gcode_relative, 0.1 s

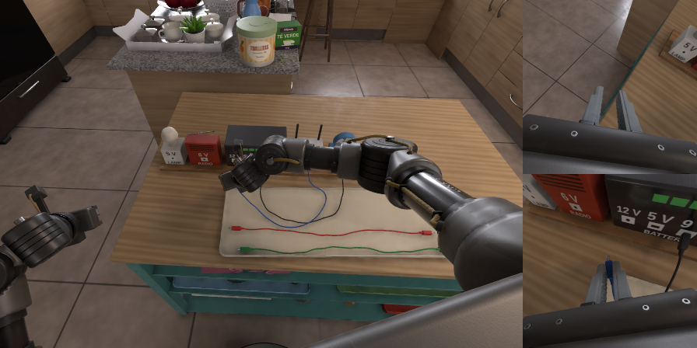R 648 -72 74, 61 15 -78, 23 -97 0, 11. L 572 318 143, 71 6 -71, 9 -100 0, 22. Camera 125 -21 712, 62 -17 -77, -27 -96 0

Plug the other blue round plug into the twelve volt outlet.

T1 G91 G1 X5.6 Y-1.5 Z-0.2 A0.0 B0.1 C-4.0 S0.0
